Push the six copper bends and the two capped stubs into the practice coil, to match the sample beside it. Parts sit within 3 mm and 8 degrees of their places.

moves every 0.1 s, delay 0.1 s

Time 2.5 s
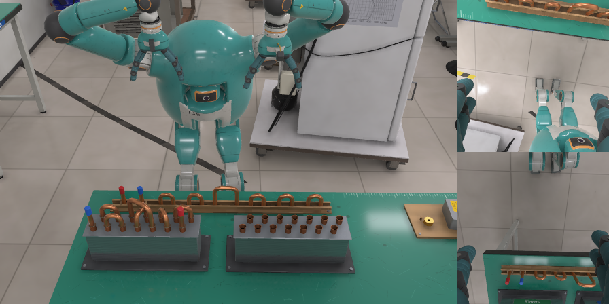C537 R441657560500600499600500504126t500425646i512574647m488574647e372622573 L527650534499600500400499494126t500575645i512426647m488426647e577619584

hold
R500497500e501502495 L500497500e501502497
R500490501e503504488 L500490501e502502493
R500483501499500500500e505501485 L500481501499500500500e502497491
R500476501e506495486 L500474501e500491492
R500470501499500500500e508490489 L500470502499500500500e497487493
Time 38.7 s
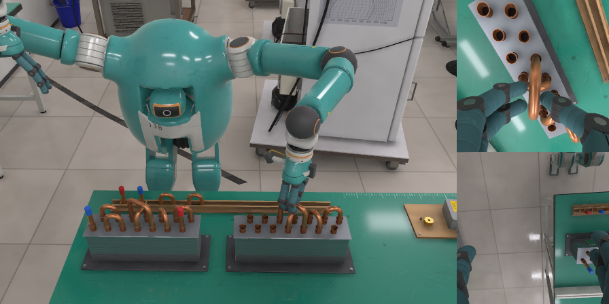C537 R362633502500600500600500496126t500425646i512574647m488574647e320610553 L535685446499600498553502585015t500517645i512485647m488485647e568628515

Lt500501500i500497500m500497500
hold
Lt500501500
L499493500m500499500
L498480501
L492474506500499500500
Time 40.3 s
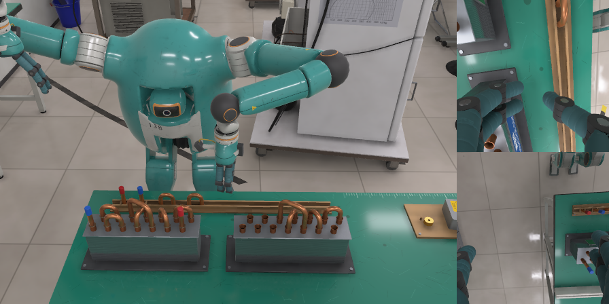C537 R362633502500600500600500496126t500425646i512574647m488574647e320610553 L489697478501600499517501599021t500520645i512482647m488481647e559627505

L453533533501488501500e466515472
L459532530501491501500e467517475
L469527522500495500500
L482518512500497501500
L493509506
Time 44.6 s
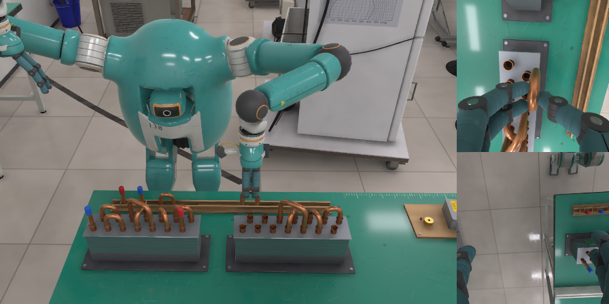C537 R362633502500600500600500496126t500425646i512574647m488574647e320610553 L510682454499600495502505600008t500513645i512488647m488488646e563623511

L507512493
L502505498
hold
L499500501
hold
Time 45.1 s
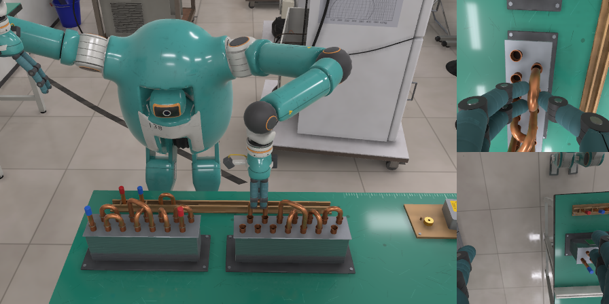C537 R362633502500600500600500496126t500425646i512574647m488574647e320610553 L513686451500600494503506600008t500513645i512488647m488488646e564626510

hold
L500503501499500501500
L500506501499499501500
L500508501
L500509501
L500509500
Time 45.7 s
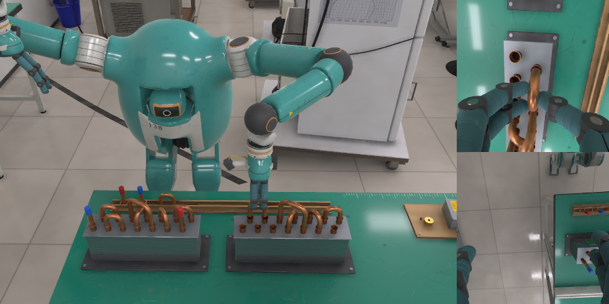C537 R362633502500600500600500496126t500425646i512574647m488574647e320610553 L513688451499600493502507600008t500513645i512488647m488488646e565627511

L500508500
L500506500
L500505500
L500503500
hold
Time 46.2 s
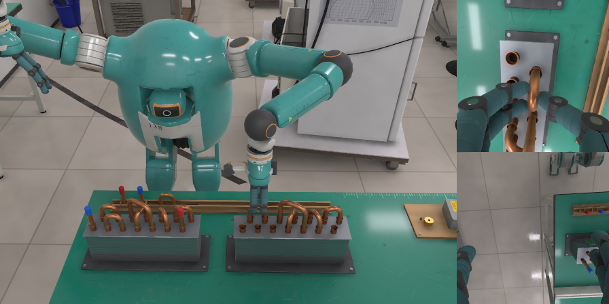C537 R362633502500600500600500496126t500425646i512574647m488574647e320610553 L513692451499600493502507600008t500513645i512488647m488488646e565628511

hold
Lt500495498i500505498m500504498
Lt500501500i500501500m500501500
Lt500502500i500498500m500498500
Lt500503500i500497500m500497500
Lt500503500i500496500m500496500
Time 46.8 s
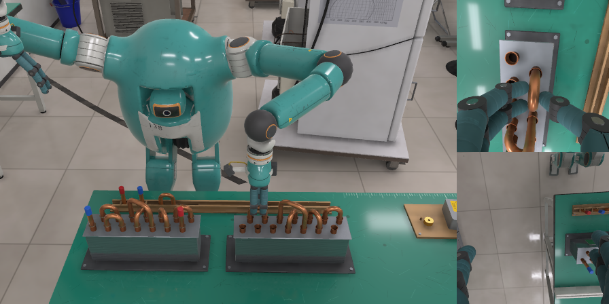C537 R362633502500600500600500496126t500425646i512574647m488574647e320610553 L513692451499600493502507600012t500515645i512487647m488486647e565628511

Lt500504500i500494500m500495500
hold
Li500497500
Lt500501500
hold
L499493500
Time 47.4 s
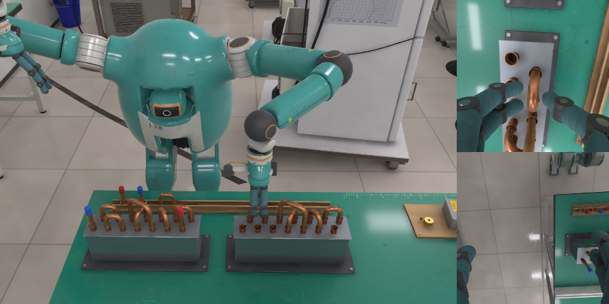C537 R362633502500600500600500496126t500425646i512574647m488574647e320610553 L513692451499600493502507600021t500519645i512481647m488482647e565628511

L498480501
L491472506
L479474513
L465484522501500500500
L453496529e485492489
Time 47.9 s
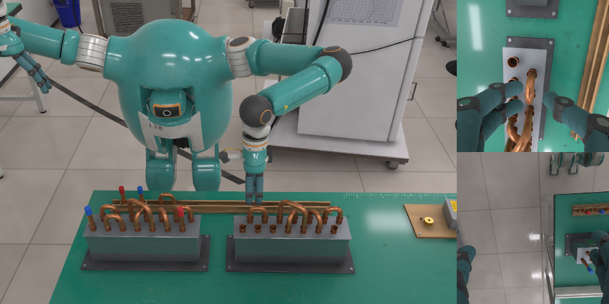C537 R362633502500600500600500496126t500425646i512574647m488574647e320610553 L509683454499600493502507600021t500520645i512481647m488482647e564625511

L446506533502500500500e479493484
L444513535
L445518535502501500500
L446519534502501500500
L447523533502500500500
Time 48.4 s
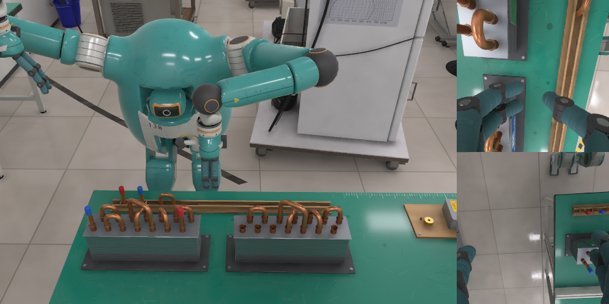C537 R362633502500600500600500496126t500425646i512574647m488574647e320610553 L478687474499600496503504600021t500520645i512481647m488482647e548624499

L448526533502500500500e457507477
L451530531502500500500
L455535528
L466538522501500500500
L480535513
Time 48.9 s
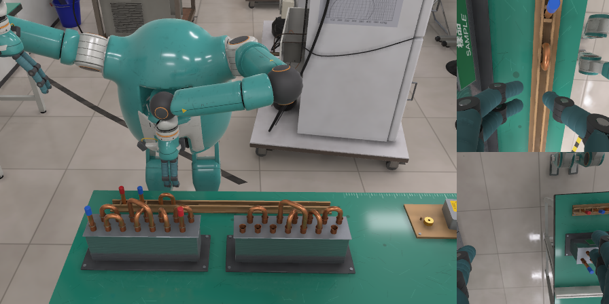C537 R361633502500600500600500496126t500425646i512574647m488574647e320610553 L452703491501600499503501600021t500520645i512481647m488482647e524632488

L490525506501500501500
hold
L500502500
hold
hold
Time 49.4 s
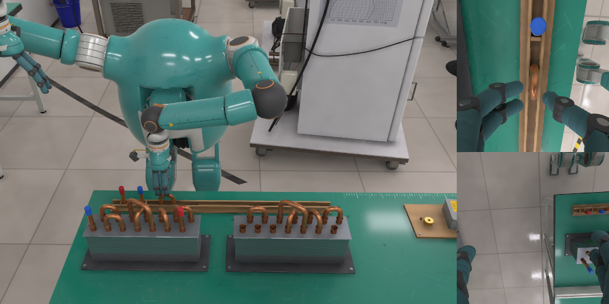C537 R362633502500600500600500496126t500425646i512574647m488574647e320610553 L448712493500600500502500600021t500520645i512481647m488482647e521636487

L501509500500501500500
L501518500
L500518501
L500512500
L500506500e499500500
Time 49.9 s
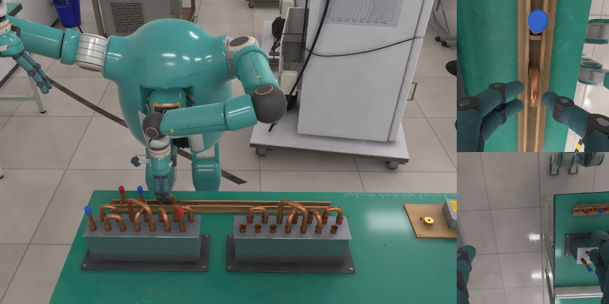C537 R362633502500600500600500496126t500425646i512574647m488574647e320610553 L448718493500600500503500600021t500520645i512481647m488482647e521640486

hold
hold
Lt500496500i500505500m500504500
Lt500495500i500506500m500505500
Lm500505500
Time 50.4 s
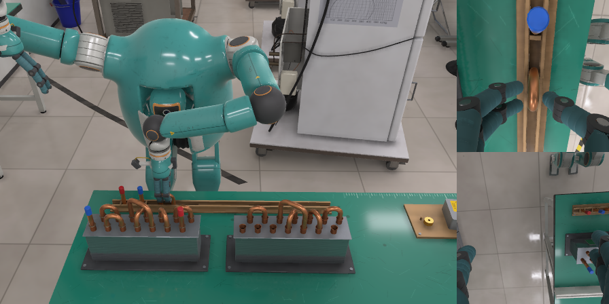C537 R362633502500600500600500496126t500425646i512574647m488574647e320610553 L448719493500600500503500600018t500518645i512483647m488483647e520640486

Lt500495500i500506500m500505500
Lt500495500i500506500m500505500
Lt500501500i500503500m500505500
Lt500497499i500503499m500502499
Lt500493497i500506497m500505498
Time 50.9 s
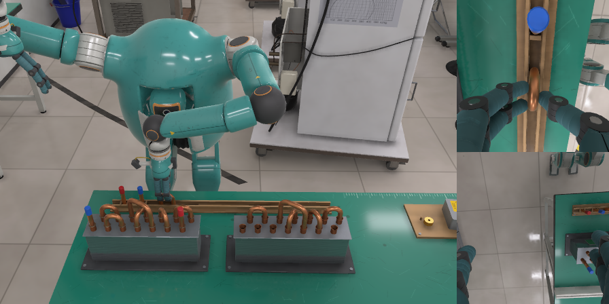C537 R362633502500600500600500496126t500425646i512574647m488574647e320610553 L448719493500600500503500600010t500515646i512488648m488488647e520639486

Lt500487495i500508496m500506497
Lm500507497
Lt500488495i500509496m500508496
hold
hold
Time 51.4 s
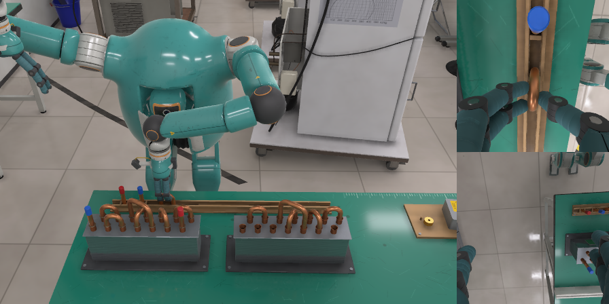C537 R362633502500600500600500496126t500425646i512574647m488574647e320610553 L448719493500600500503500600008t500513645i512489647m488488646e520640486

L500485500
L502468499
L508456494499500500500
L515452489
L526452481
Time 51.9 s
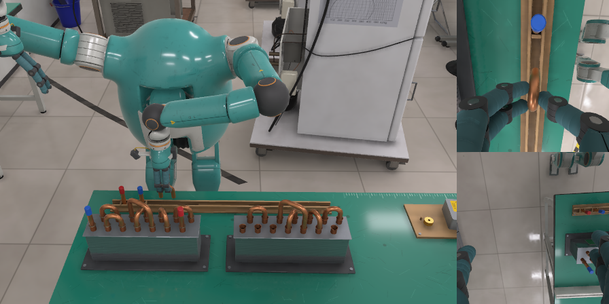C537 R362633502500600500600500496126t500425646i512574647m488574647e320610553 L451705492500600499503501600008t500513645i512489647m488488646e526630489

L535455475500500500500
L542460470499500500500e538480519
L546465467e538483521
L548470466499500499500
L549473465
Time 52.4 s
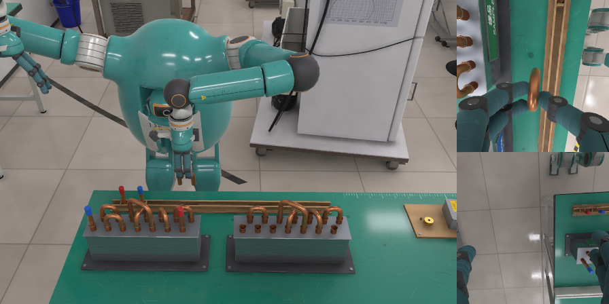C537 R362633502500600500600500496126t500425646i512574647m488574647e320610553 L472683476499600498503502600007t500513645i512489647m488488646e546621499

L550475464499500500500
L551477463499500500500
L552480463498500499500
L551486463e513499511
L547496466e510502508
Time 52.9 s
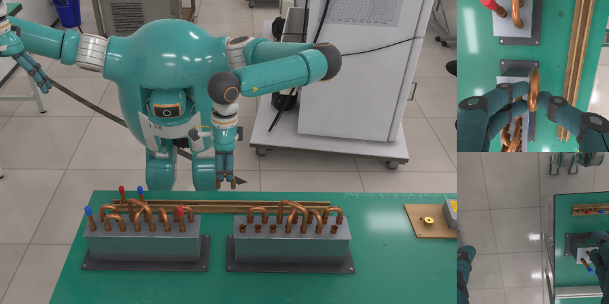C537 R362633502500600500600500496126t500425646i512574647m488574647e320610553 L496671458499600496504504600007t500513645i512489647m488488646e556620506

L541506470499500500500e507505504
L532520477
L523530483
L513534490
L505532496499500499500
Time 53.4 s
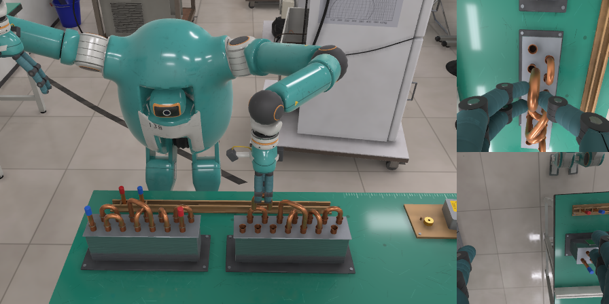C537 R362633502500600500600500496126t500425646i512574647m488574647e320610553 L516677444499600495503505600007t500513645i512489647m488488646e560624508

L501519499
L500506500
hold
hold
L500503501500498501500
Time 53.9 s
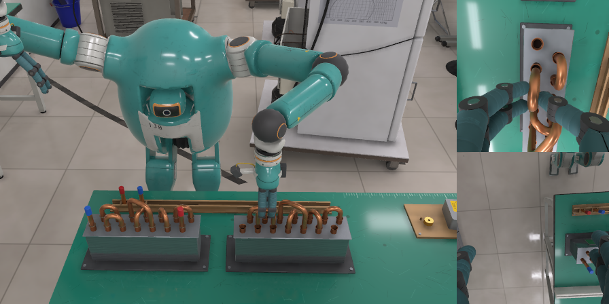C537 R362633502500600500600500496126t500425646i512574647m488574647e320610553 L518686443500600494503506600007t500513645i512489647m488488646e561628507

L500506501500496501500
L500509500
L500510500
L500510500
L500508500
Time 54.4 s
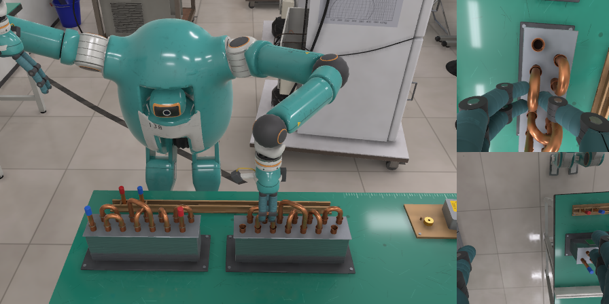C537 R362633502500600500600500496126t500425646i512574647m488574647e320610553 L518691443500600494500506600007t500513645i512489647m488488646e562630507

L500506500
L500505500
hold
hold
hold
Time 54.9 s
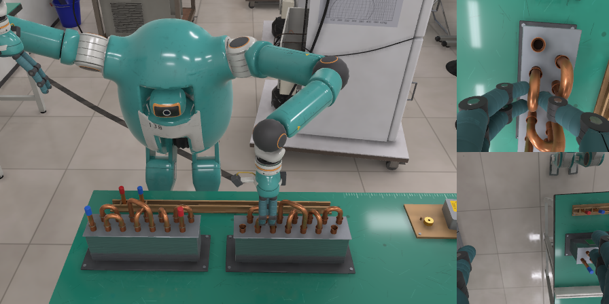C537 R362633502500600500600500496126t500425646i512574647m488574647e320610553 L518692443499600494500506600007t500513645i512489647m488488646e562631507

Lt500495498i500505498m500504499
Lt500501500i500501500m500501500
Lt500502500i500499500m500499500
Lt500502500i500497500m500497500
Lt500503500i500496500m500496500
Lt500505500i500494500m500495500
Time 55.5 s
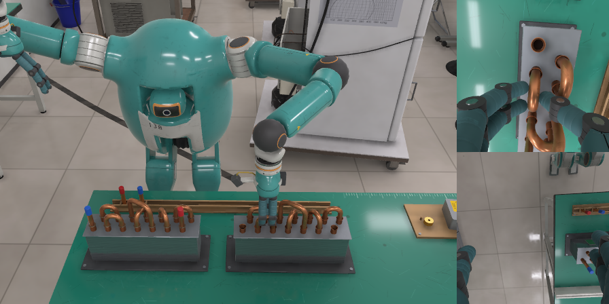C537 R362633502500600500600500496126t500425646i512574647m488574647e320610553 L518693443499600494500506600013t500516645i512486647m488485647e562631507

Lt500504500
hold
hold
Lm500499500
L500492500
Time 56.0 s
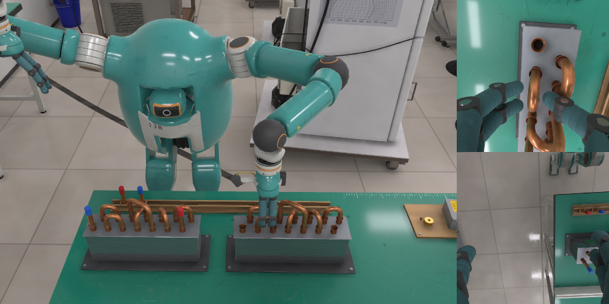C537 R362633502500600500600500496126t500425646i512574647m488574647e320610553 L518693443499600494500506600021t500520645i512481647m488482647e562631507

L499477501e497488500
L495465503
L488460507
L478465512501500500500
L468476518
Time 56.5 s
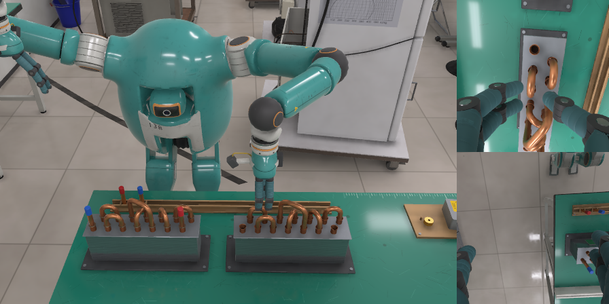C537 R362633502500600500600500496126t500425646i512574647m488574647e320610553 L513676446499600495500505600021t500520645i512481647m488481647e560624508

L459490524
L451502528501501500500e485494490
L447512530e480496486
L445519532e477499484
L445523532501500500500
